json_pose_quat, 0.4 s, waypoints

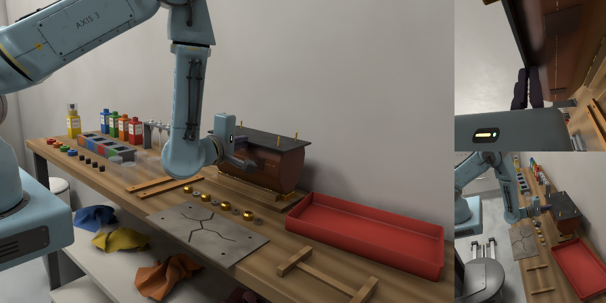R 568 -179 151, 100 1 0, 0 1 -100, 4. Base. Camera -27 -654 350, 72 63 -28, 67 -74 5
{"arm": {"position": [0.568, -0.179, 0.151], "rotation": [0.506, -0.500, 0.499, -0.496], "gripper": 0.004}, "base": [0.000, 0.000, 0.000]}

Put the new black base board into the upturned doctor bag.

{"arm": {"position": [0.568, -0.178, 0.151], "gripper": 0.034}}
